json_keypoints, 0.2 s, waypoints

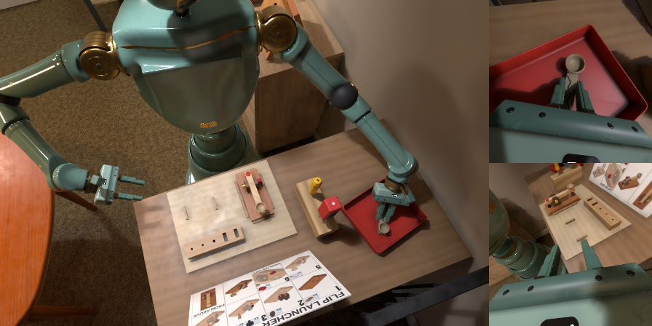R 348 -246 176, 14 81 -57, 99 -17 0, 41. L 538 543 21, 59 -23 -77, -35 -94 2, 20. Base. Camera 720 68 1078, -41 3 -91, 17 99 -4
{"right": {"points": [332.0, -343.5, 243.8, 318.4, -241.1, 175.6, 378.1, -251.2, 175.5]}, "left": {"points": [466.7, 571.3, 113.6, 530.7, 524.7, 21.3, 544.6, 562.1, 20.6]}, "base": [0.0, 0.0, 0.000]}

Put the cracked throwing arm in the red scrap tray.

{"right": {"points": [332.0, -343.7, 243.8, 318.4, -241.2, 175.6, 378.1, -251.3, 175.5]}, "left": {"points": [466.9, 572.1, 109.9, 534.4, 534.0, 17.7, 541.4, 552.8, 17.3]}, "base": [0.2, 0.1, -0.001]}
